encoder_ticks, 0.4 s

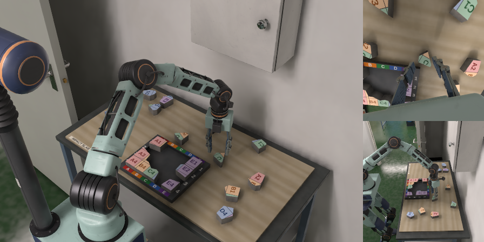R joints -22 55 -36 83 36 54 -47, 611 -8 908, 1 0 -100, 40 -92 0, 57. Torso joints 408. Base. Camera -397 -698 2094, 57 50 -65, 64 -77 -3
1802,2669,1640,2988,2458,2663,1509,57,408,0,0,2048

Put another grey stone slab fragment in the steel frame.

1801,2688,1639,2990,2478,2649,1496,57,408,0,0,2048
